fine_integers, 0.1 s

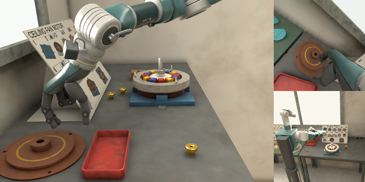R 647 -50 77, -11 2 -99, 98 -14 -11, 60, tips 15 9 124, 24 84 126, 6 84 126, -10 40 66, -21 39 60. Base. Camera 457 462 332, 6 -94 -34, -100 -5 -4
64672,-5034,7746,-23059,-19961,1040,5993,1513,920,12423,2353,8439,12575,619,8388,12567,-967,4037,6606,-2099,3874,5956,0,0,0

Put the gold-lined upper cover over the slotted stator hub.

69897,-3906,5945,-24258,-19564,204,5956,1520,927,12424,2348,8384,12574,616,8396,12566,-971,4047,6576,-2119,3918,5921,-4,1,0
